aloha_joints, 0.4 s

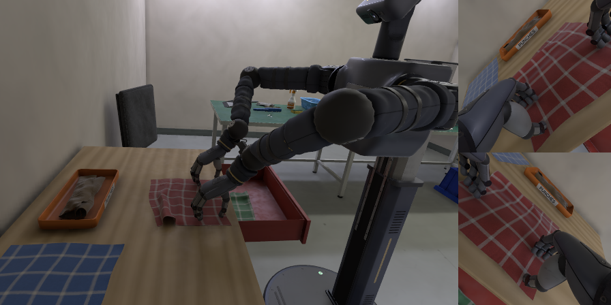R joints 85 36 -119 106 32 -52 91, 537 -120 816, 1 0 -100, 99 16 1, 45, tips 15 17 125, 21 76 125, 4 76 125, -12 77 122, -27 79 110. L joints 90 26 -125 103 35 -53 100, 543 80 816, 1 0 -100, -99 13 -1, 45, tips 15 -17 125, 21 -77 125, 4 -77 125, -13 -77 122, -27 -79 109. Torso joints 698. Base. Camera 650 769 1279, -19 -91 -36, -98 17 9
[1.573, 0.450, -2.188, 1.790, 0.610, -0.924, 1.749, 0.47, 0.015, -0.017, 0.125, 0.021, -0.077, 0.125, 0.004, -0.077, 0.125, -0.013, -0.077, 0.122, -0.027, -0.079, 0.109, 1.487, 0.632, -2.080, 1.852, 0.551, -0.913, 1.583, 0.46, 0.015, 0.017, 0.125, 0.021, 0.076, 0.125, 0.004, 0.076, 0.125, -0.012, 0.077, 0.122, -0.027, 0.079, 0.110, 0.698, 0.000, 0.000, 0.000]

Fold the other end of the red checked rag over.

[1.556, 0.472, -2.182, 1.867, 0.562, -0.984, 1.790, 0.49, 0.015, -0.015, 0.125, 0.021, -0.076, 0.126, 0.004, -0.077, 0.125, -0.012, -0.077, 0.122, -0.027, -0.079, 0.109, 1.462, 0.661, -2.074, 1.935, 0.496, -0.972, 1.622, 0.48, 0.015, 0.015, 0.125, 0.021, 0.077, 0.125, 0.004, 0.076, 0.125, -0.012, 0.076, 0.121, -0.027, 0.079, 0.110, 0.698, 0.000, 0.000, 0.000]
